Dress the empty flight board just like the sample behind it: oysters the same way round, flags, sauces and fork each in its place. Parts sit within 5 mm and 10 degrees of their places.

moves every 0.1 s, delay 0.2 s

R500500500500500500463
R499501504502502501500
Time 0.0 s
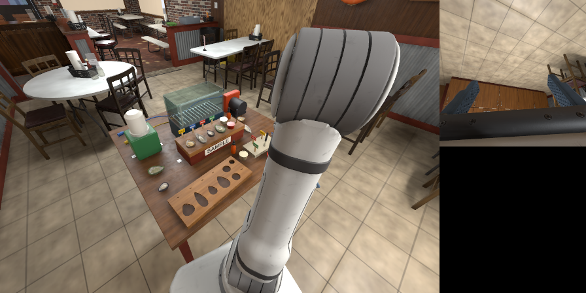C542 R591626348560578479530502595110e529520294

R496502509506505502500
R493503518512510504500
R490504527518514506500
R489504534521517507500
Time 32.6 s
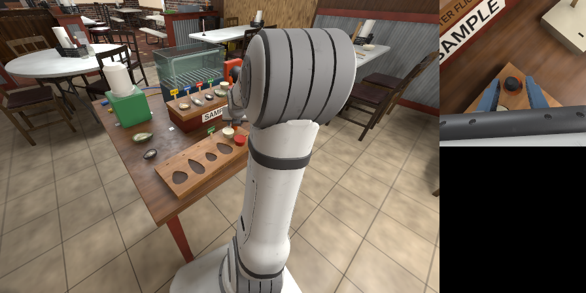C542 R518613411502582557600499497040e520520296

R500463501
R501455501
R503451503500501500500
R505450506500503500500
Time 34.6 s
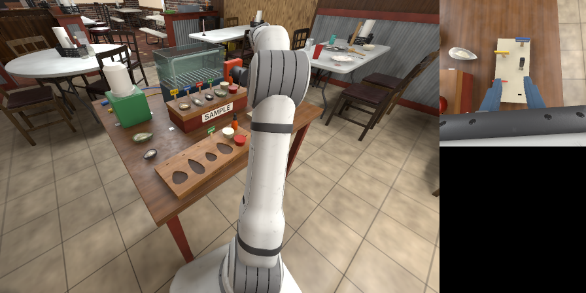C542 R559581439538586535568500427034e527531326

R502510499500501500500
hold
hold
hold
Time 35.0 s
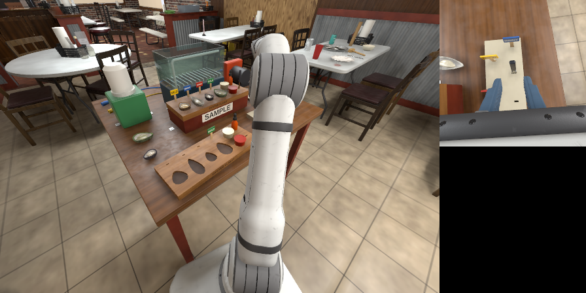C542 R564589439541586531561500420034e528533328

R506507505499500501500
R513514509499500502500
R517520511499500502500
R515519510499499502496
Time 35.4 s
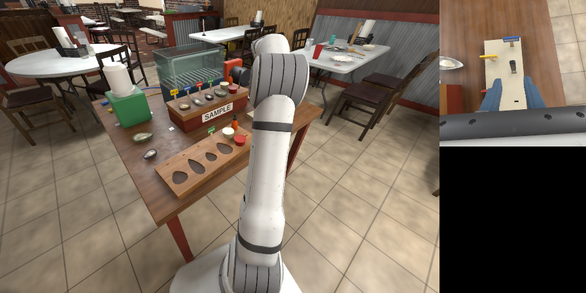C542 R565590440540586530561500420034e529535331

R512517508
R509514507500500500500
R505508504500500500496
R503505502500500500500
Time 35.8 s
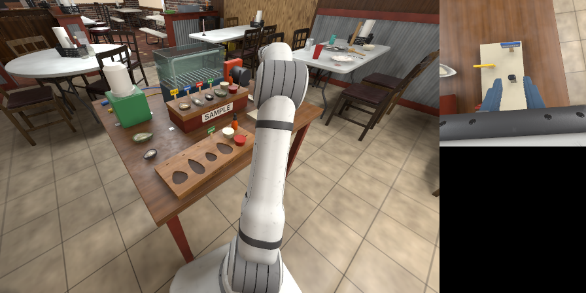C542 R571598443538588529561500421030e532538335

R502502501
hold
R500500500500500500496
hold
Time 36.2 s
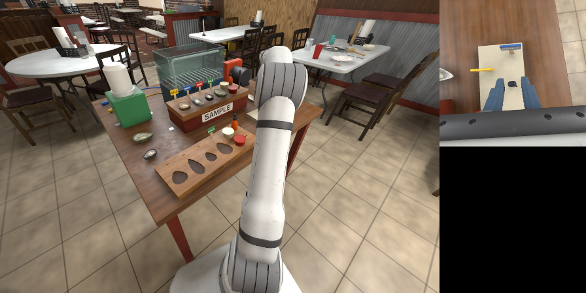C542 R572600445538588529561500421026e533539336

R500499500500500500496
R500499500
R500500500500500500496
hold
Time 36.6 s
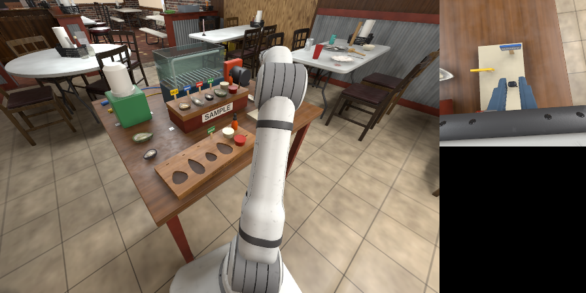C542 R572600445538588529561500421018e533539336

R500500500500500500496
hold
R500500500500500500497
hold
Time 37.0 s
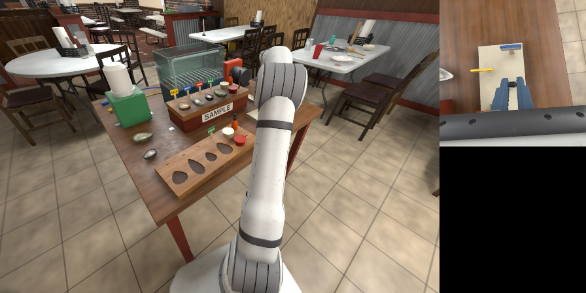C542 R572600445538588529561500421012e533539336

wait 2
R500493500
R500486500
R499481499
R498481497501497500500
R491485489501488500500
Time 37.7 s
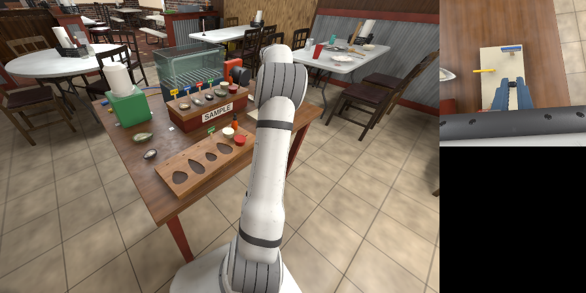C542 R572597445538588529561500421011e533539336

R483488480500479500500
R476491474500473500500
R474495471500469500500
R473497469501468500500
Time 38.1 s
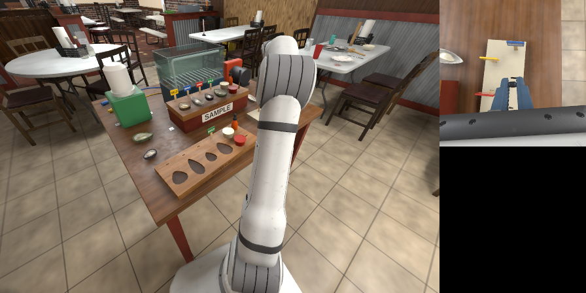C542 R567591439531587537576500435011e531533328

R472497468501467500500
R471498468500467500500
R471498468500467500500
R471499468501467500500
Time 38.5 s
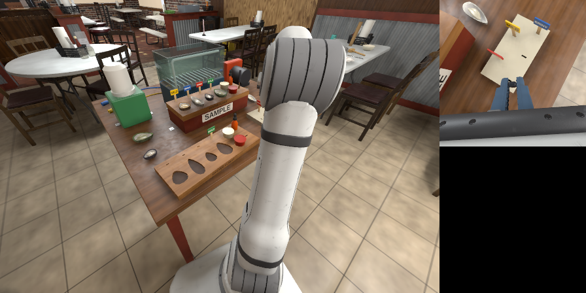C542 R556589426512587548597500476011e529524310

R471499467501467500500
R472500467500467500500
R472500467500467500500
R473502468500468501500
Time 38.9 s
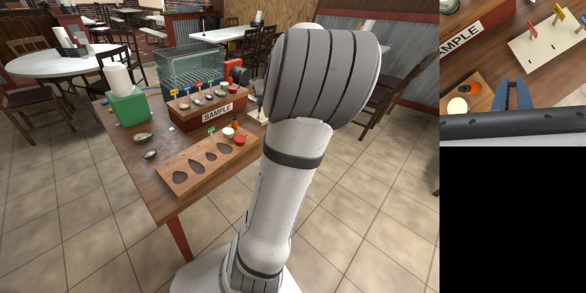C542 R544589413489586550597499522011e527520297

R475503469500471501500
R481506476500477501500
R487507484500485500500
R494505493500492500500
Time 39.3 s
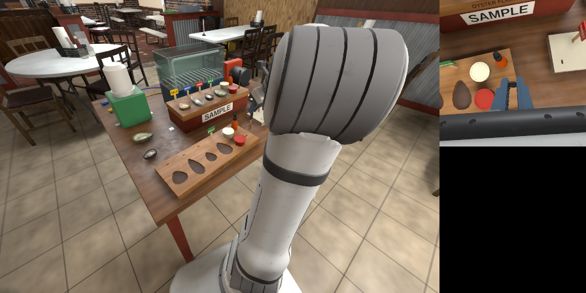C542 R533590400469586541579499561011e525519289

R498502498
hold
hold
R500505500
